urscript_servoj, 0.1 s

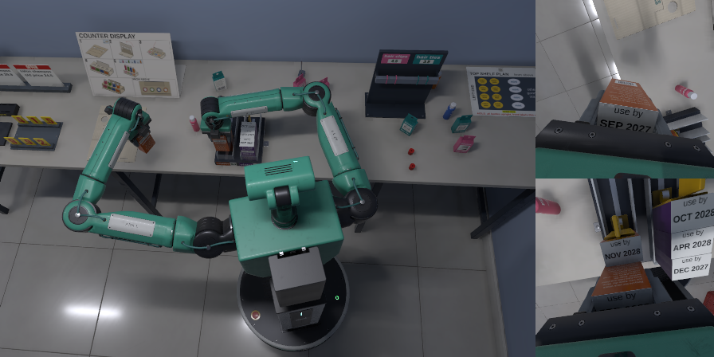R joints 100 -4 -91 82 -80 90 -78, 508 171 175, 0 0 -100, -27 -96 0, 57. L joints 135 69 -119 106 -80 98 -102, 527 456 272, 10 10 -99, 71 -70 0, 57. Torso joints 602. Base. Camera -363 57 1658, 41 -2 -91, -19 -98 -6
servoj([1.7521, -0.0769, -1.5868, 1.4300, -1.3876, 1.5669, -1.3677]) # right
rq_move(122) # right
servoj([2.3511, 1.2093, -2.0751, 1.8430, -1.4043, 1.7029, -1.7813]) # left
rq_move(122) # left
set_torso([0.602])
set_base([0.000, 0.000, 0.0000])

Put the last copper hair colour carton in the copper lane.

servoj([1.7456, -0.0746, -1.5956, 1.4320, -1.3988, 1.5598, -1.3680]) # right
rq_move(129) # right
servoj([2.3512, 1.2079, -2.0748, 1.8419, -1.4036, 1.7032, -1.7812]) # left
rq_move(129) # left
